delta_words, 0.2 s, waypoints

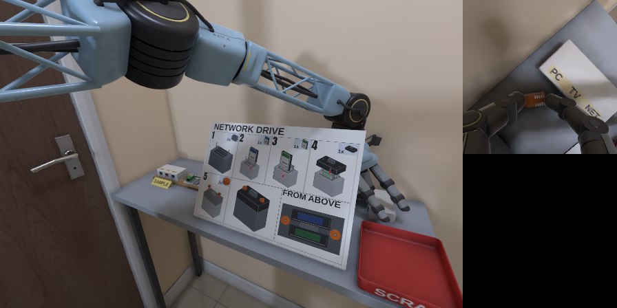R 356 379 566, 27 96 9, 26 2 -97, 26, tips 0 -33 176, 30 126 155, 0 16 179, -30 126 156. Camera 412, -3 37 93, 100 8 0

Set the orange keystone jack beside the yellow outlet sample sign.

R left 2 up 84 near 2 tipaway 3 ccw 5 close 14t500515496i500499501m500481492r500500500
